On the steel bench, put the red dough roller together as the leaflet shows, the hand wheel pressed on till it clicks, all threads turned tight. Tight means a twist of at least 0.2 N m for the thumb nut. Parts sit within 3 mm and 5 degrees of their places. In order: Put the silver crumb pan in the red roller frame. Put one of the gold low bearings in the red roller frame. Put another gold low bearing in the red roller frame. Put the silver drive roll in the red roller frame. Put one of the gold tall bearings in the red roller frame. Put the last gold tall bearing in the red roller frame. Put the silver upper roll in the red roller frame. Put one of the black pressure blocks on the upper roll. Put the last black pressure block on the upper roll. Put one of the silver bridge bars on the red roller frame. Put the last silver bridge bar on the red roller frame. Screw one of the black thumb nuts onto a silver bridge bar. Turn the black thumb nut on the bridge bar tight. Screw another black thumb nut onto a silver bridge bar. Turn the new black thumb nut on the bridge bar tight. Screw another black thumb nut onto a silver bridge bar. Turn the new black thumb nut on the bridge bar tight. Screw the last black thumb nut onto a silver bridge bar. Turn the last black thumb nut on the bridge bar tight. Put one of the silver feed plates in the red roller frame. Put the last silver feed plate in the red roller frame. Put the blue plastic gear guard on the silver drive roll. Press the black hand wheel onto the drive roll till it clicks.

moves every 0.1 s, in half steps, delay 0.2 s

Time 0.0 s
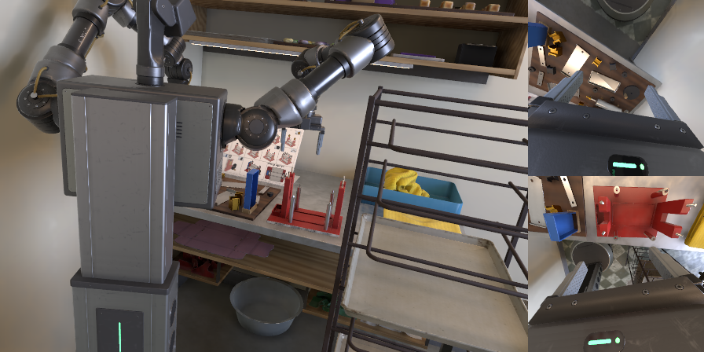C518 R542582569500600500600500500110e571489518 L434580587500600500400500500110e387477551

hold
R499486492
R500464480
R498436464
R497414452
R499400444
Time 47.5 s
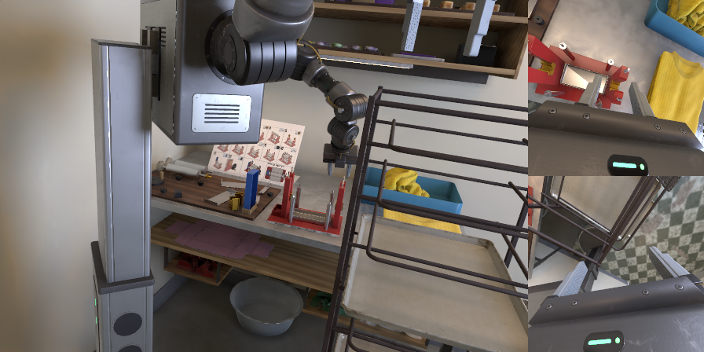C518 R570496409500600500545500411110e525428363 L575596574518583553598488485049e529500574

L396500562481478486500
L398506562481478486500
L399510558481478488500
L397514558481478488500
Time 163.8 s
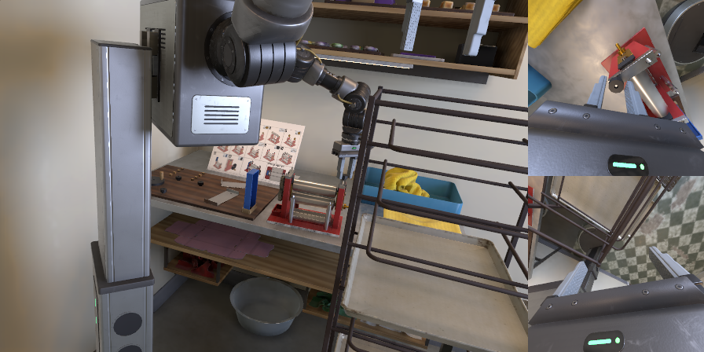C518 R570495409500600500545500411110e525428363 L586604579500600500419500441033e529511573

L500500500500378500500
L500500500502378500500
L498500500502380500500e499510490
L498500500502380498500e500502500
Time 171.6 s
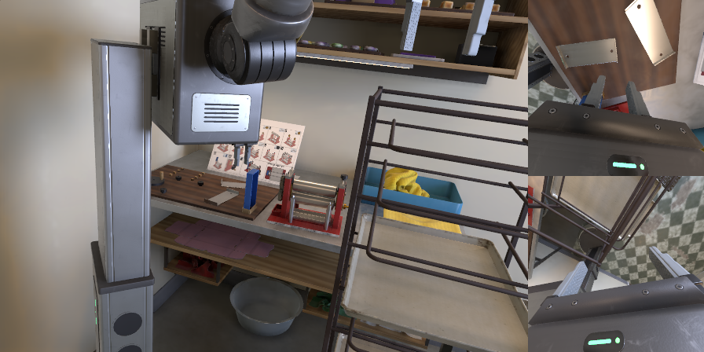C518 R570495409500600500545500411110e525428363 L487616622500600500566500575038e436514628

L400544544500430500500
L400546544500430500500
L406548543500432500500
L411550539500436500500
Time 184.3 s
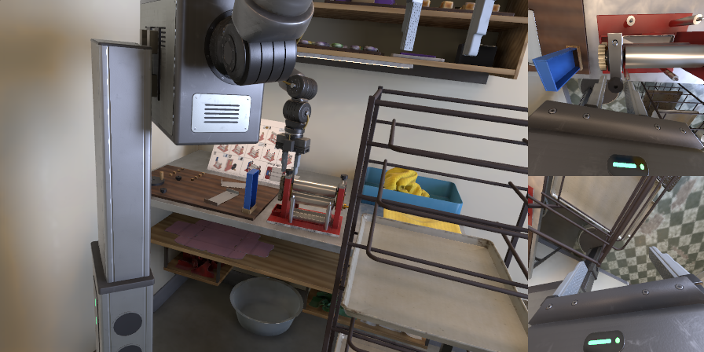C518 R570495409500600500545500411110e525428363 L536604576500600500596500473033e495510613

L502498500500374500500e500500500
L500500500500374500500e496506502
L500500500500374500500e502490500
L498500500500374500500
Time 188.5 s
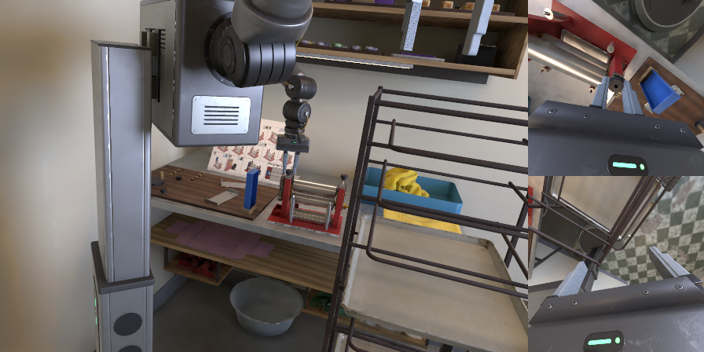C518 R570495410500600500545500411110e525428363 L536604576500600500405500530024e500498610

hold
hold
hold
L500500498500500500510
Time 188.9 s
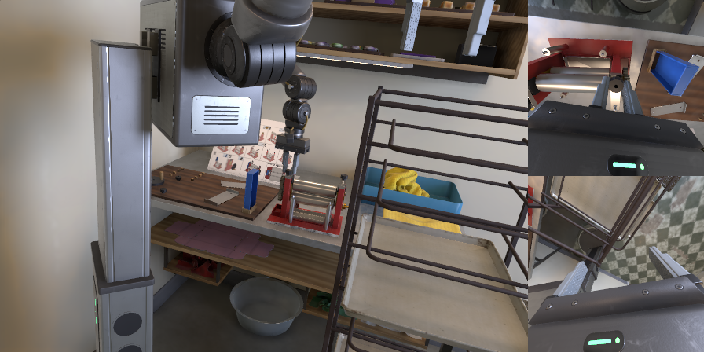C518 R570495410500600500545500411110e525428363 L536604576500600500410500544024e500498609

L500500498500500500509
hold
hold
L500500500500472500500
L500500502500426500500
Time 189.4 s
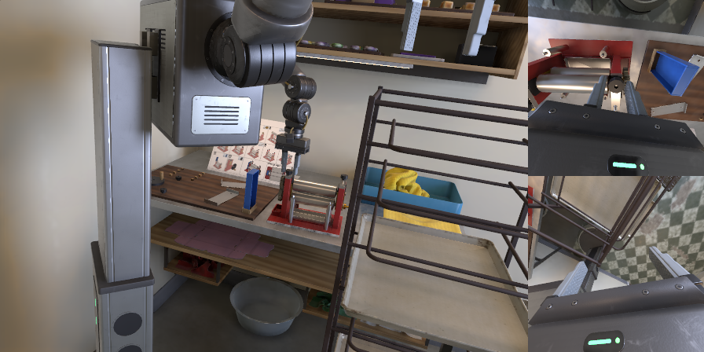C518 R570495409500600500545500411110e525428363 L536604576500600500410500544033e500498609

L500500502500390500500
L498500502500376500500
L500500500500374500500
L500500498500374500500e492514505
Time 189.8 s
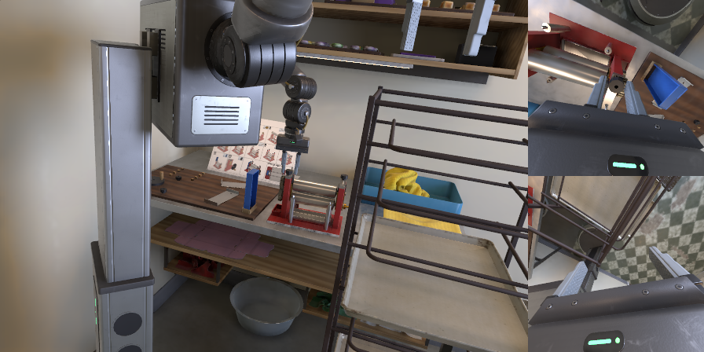C518 R570495409500600500545500411110e525428363 L536604576500600500400500493033e499501611

L500500500500374500500
L498500500500372498500
L500502500500374498500
L500500500500374500500e496514502
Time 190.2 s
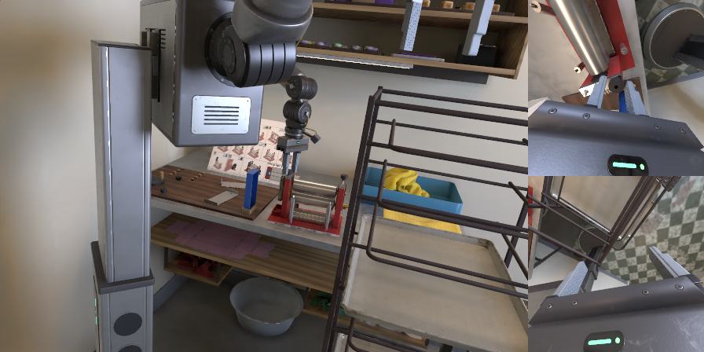C518 R570495409500600500545500411110e525428363 L536604576500600500450500413033e497505612

L500500500500374500500
L500500500500374500500
L500500500500374498500
L498500500500372500500e494516503
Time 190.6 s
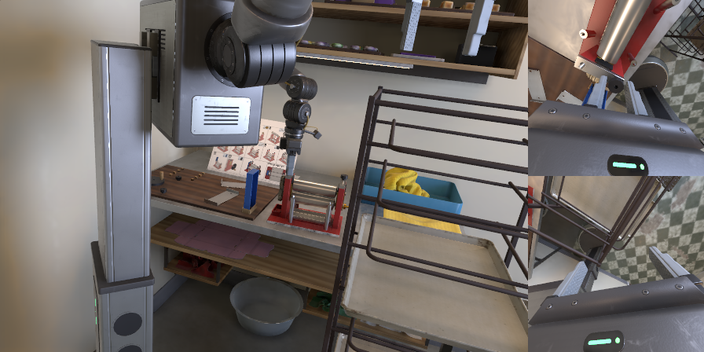C518 R570495409500600500545500411110e524428364 L536604576500600500534500406033e496508612

L500500500500372500500
L500500500500372500500e504494498
L500500500500374498500
L502498500500374498500e500500500
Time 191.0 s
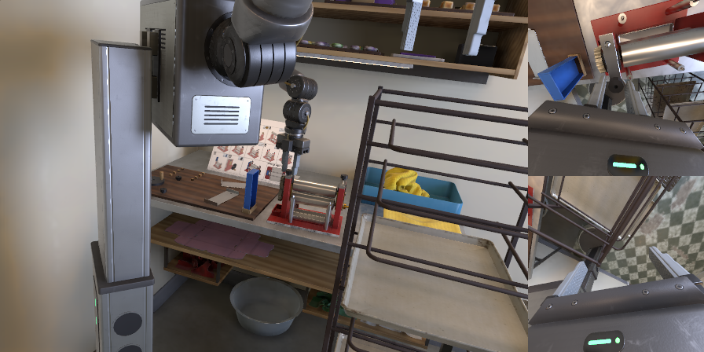C518 R570495409500600500545500411110e525428363 L536604576500600500594500466033e495510612

L498502500498372500500e496506502
L500500500498374500500e502490500
L500500500500374500500
L500498500500374500500
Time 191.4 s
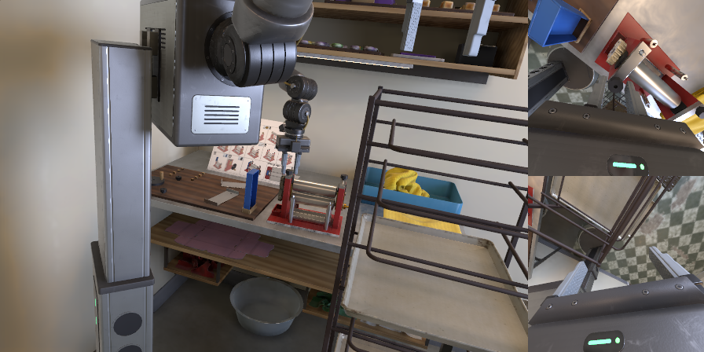C518 R570495409500600500545500411110e525428363 L536604576500600500587500549033e495510613

L500500498500374500500e500500500
L500500500500372500500e502490500
L500500500500372498500
L498500500500372500500
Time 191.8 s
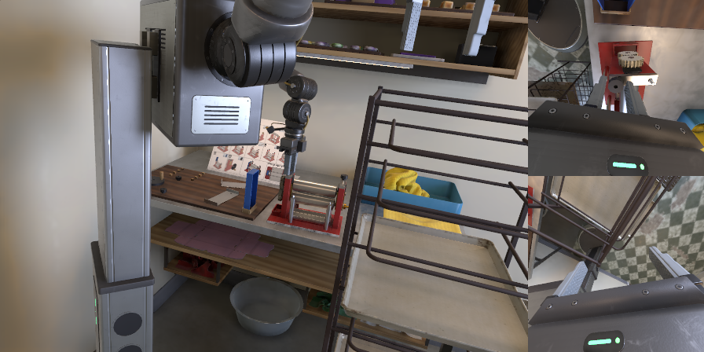C518 R570495409500600500545500411110e525428363 L536604576500600500519500598033e495509612

L498500500498400500467
L500500500498446500500e496502502
hold
hold
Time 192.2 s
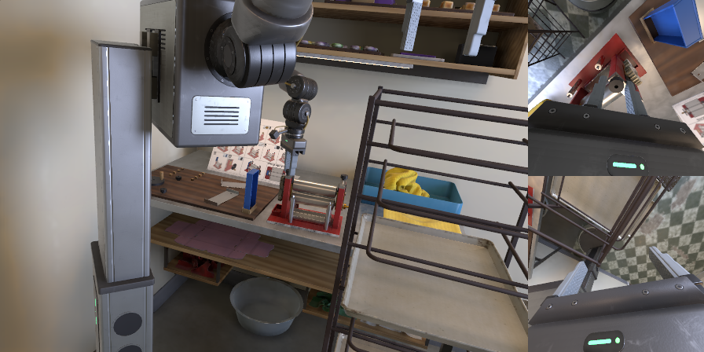C518 R570495409500600500545500411110e525428363 L536604576500600500455500589025e494512613

hold
hold
hold
L500500500500548500500
L500500500502596500500
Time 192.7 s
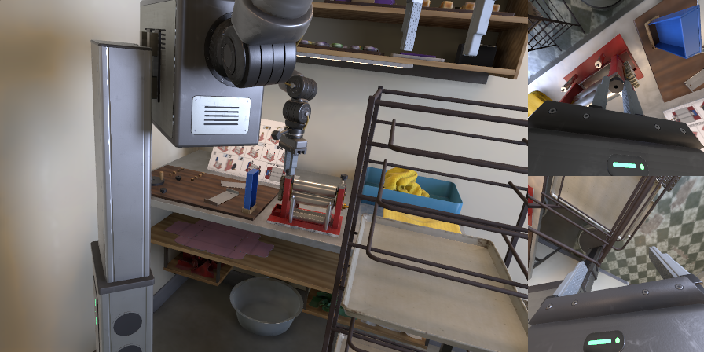C518 R570495409500600500545500411110e525428363 L536604576500600500453500588024e495511613

L500500500500624500500e506484497
L500500500500626500500
L500500500502626500500
L500500500502626500500e510478495
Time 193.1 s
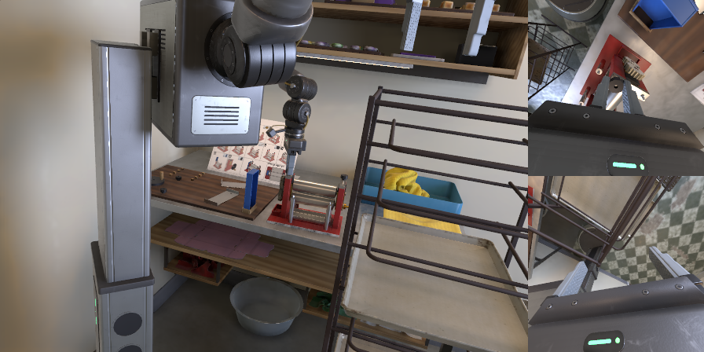C518 R570495409500600500545500411110e525428363 L536604576500600500514500599024e495509613

L500500500502626500500
L500500500502626500500
L500500500502628500500
L500500500502628500500e511480493
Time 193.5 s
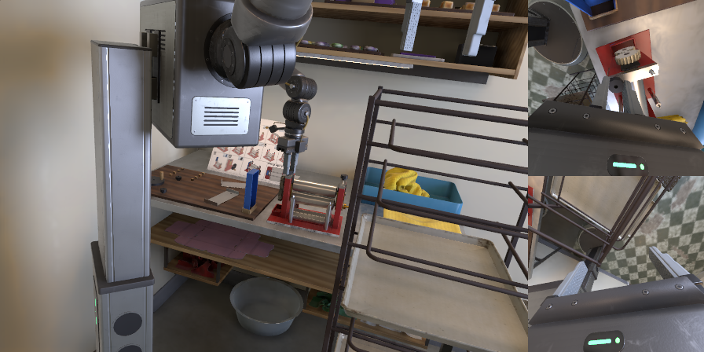C518 R570495409500600500545500411110e524429364 L536604576500600500590500544024e497505612

L500500500502626500500
L500500500502626500500
L500500500502628500500
L500500500500626500500e511476491
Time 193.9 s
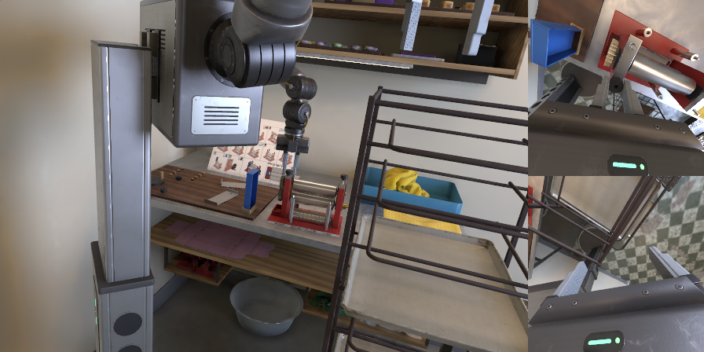C518 R570495409500600500545500411110e525428363 L536604576500600500595500470024e498502611

L500500500500628500500
L500500500502626500500e506490495
L500500500502628500500e500502500
L500500500502628500500
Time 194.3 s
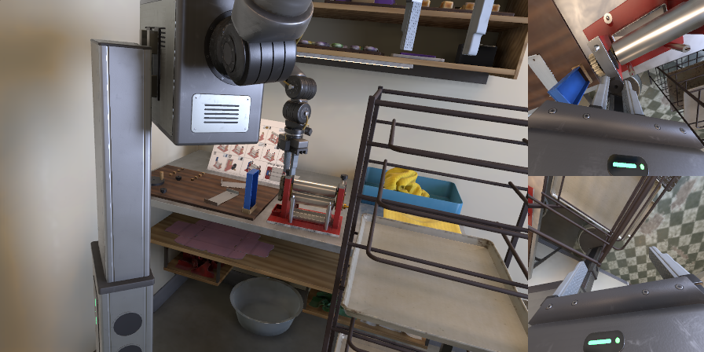C518 R570495409500600500545500411110e525428363 L536604576500600500539500408024e500498610

L500500500502626500500e500504500
L500500500502626500500
L500500500502626500500
L500500500502628500500e500504500
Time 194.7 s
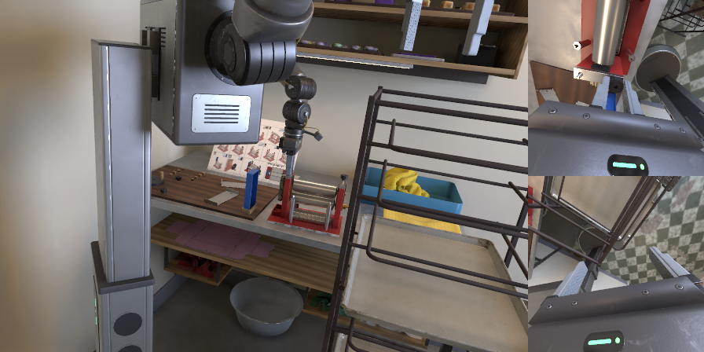C518 R570495409500600500545500411110e525428363 L536604576500600500454500411024e499499610

L500500500502626500500
L500500500502626500500
L500500500502626500500
L500500500500618500500
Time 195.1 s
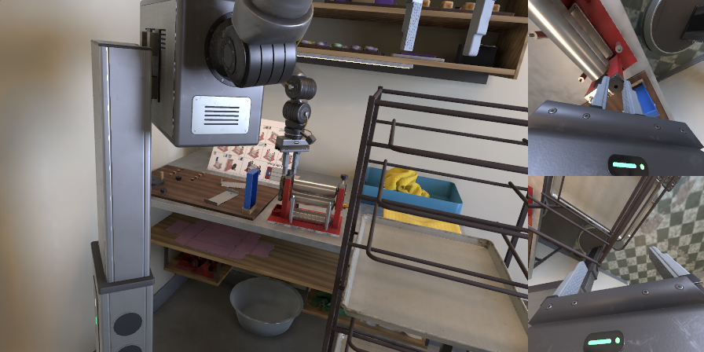C518 R570495409500600500545500411110e525428363 L536604576500600500401500488024e500498610

L500500500500578500500
hold
hold
hold
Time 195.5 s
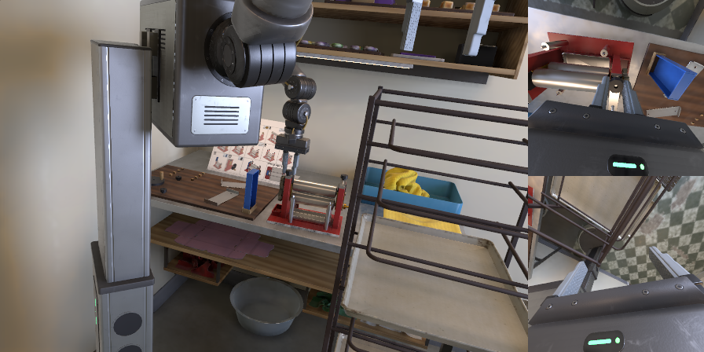C518 R570495409500600500545500411110e525428363 L536604576500600500410500543024e500496609

hold
L500500500500500500510
L500500500500500500509
hold
hold
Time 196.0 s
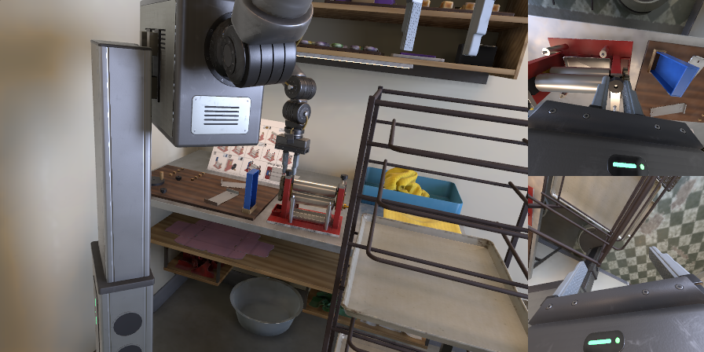C518 R570495409500600500545500411110e525428363 L536604576500600500410500543026e501496609

L500500500500474500500
L500500500500428500500
L500500500500392500500
L500500500500376500500
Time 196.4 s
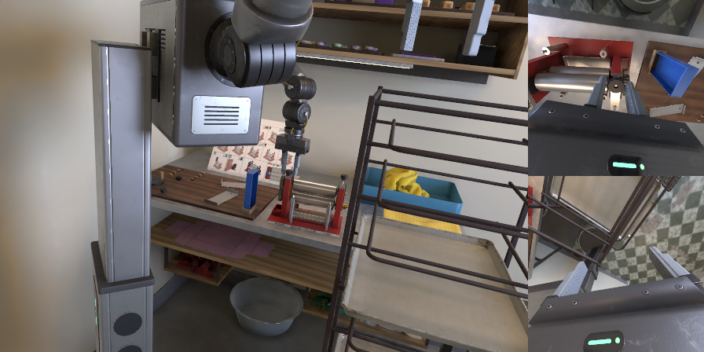C518 R570495409500600500545500411110e525428363 L536604576500600500403500524033e500497609

L500500500500374500500e494516505
L500500500500372500500
L500500500500372500500
L500500498500372498500
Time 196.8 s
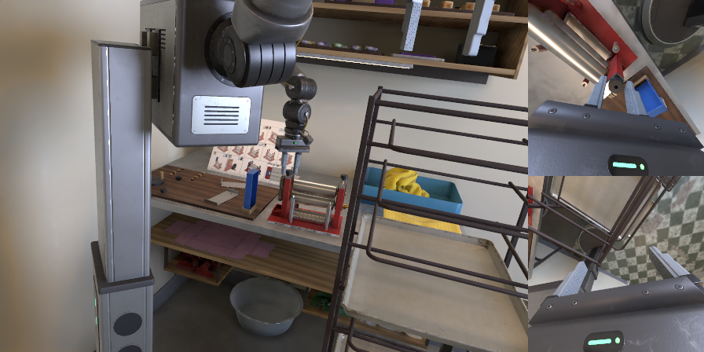C518 R570495409500600500545500411110e525428363 L536604576500600500418500443033e499501610

L500498500500374498500e494516505
L498500500500374500500
L500500500500372500500
L500500500500374500500
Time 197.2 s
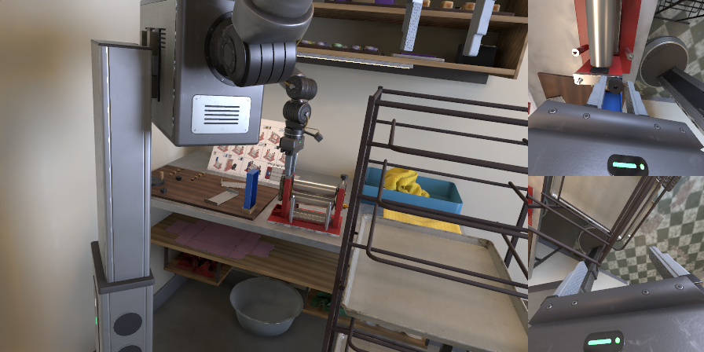C518 R570495409500600500545500411110e525428363 L536604576500600500491500400033e497505611

L500500500500372498500e492514505
L500500500500374498500
L500500500500374500500
L500500500500372500500
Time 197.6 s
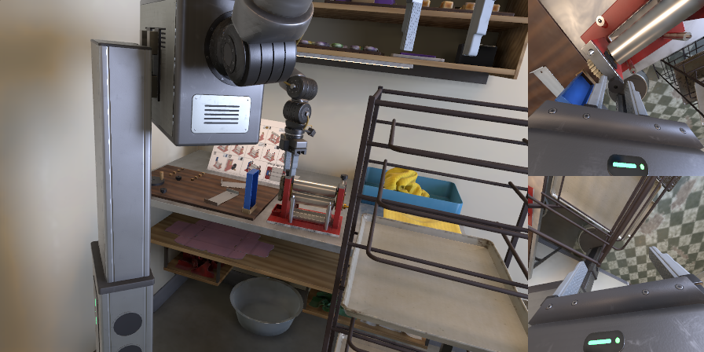C518 R570495409500600500545500411110e525428363 L536604576500600500562500422033e496508612

L500500500500372500500e498512500
L498500500500374500500e498494502
L500500500500374498500e502492500
L500500500500374500500
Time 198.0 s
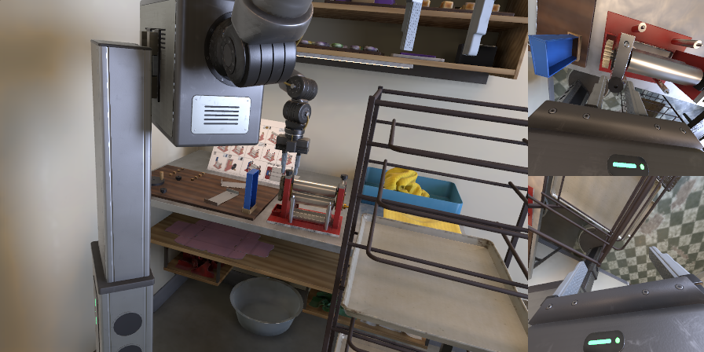C518 R570495409500600500545500411110e525428363 L536604576500600500600500508033e495510613

L500500500498374500500e500500500
L500500500498372500500e500496500
L500500500500374498500
L500500500500374500500e498510500
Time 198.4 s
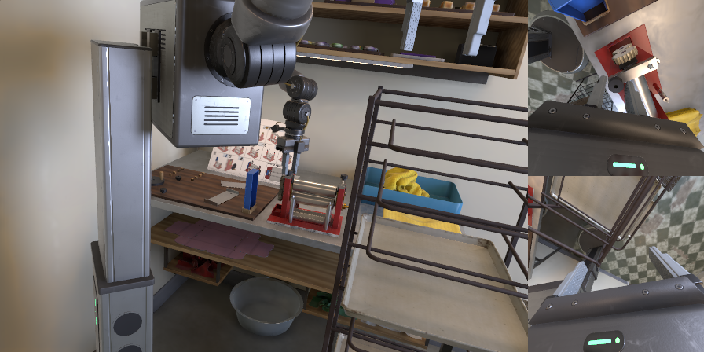C518 R570495409500600500545500411110e525428363 L536604576500600500566500575033e495510613

L498500500500374500500
L500498500500374498500e500500500
L500500500500400500467e502490500
L500500500498446500500
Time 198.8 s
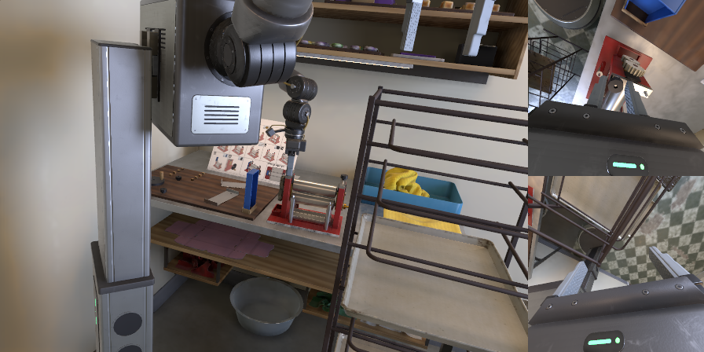C518 R570495409500600500545500411110e525428363 L536604576500600500475500597033e495512613

L500500498498482500500
hold
L500500500
hold
